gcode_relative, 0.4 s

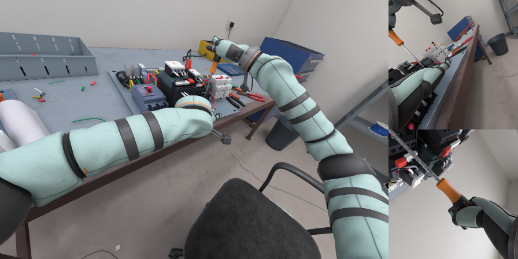R 773 -340 239, 99 -14 6, 13 98 16, 0, tips 31 65 77, 15 33 53, 5 34 54. L 622 -301 7, 10 -32 -94, -76 58 -28, 25, tips 47 -87 63, 22 -121 81, 3 -129 86. Base. Head -28 15. Camera 346 -46 316, 61 -45 -65, -41 -88 24

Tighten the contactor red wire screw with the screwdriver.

T1 G91 G1 X-0.1 Y25.8 Z-0.2 A0.3 B0.2 C29.2 S0.0
T2 G91 G1 X0.3 Y-0.1 Z-0.3
